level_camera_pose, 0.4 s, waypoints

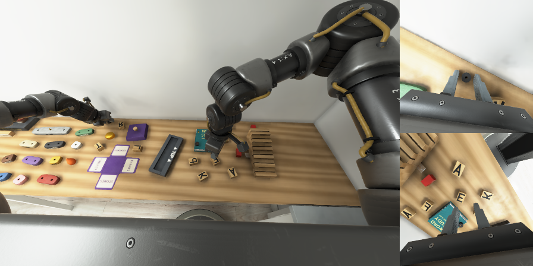R 63 464 257, 0 100 0, -49 0 -87, 34. L -533 577 524, -12 86 50, 97 0 23, 34. Base. Camera 1394, 0 80 60, 100 0 0
R516616314500600500451500413034 L367644381488586550597500523034 B500500500

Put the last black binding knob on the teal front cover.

L367644381488586550597500523010 B500500501
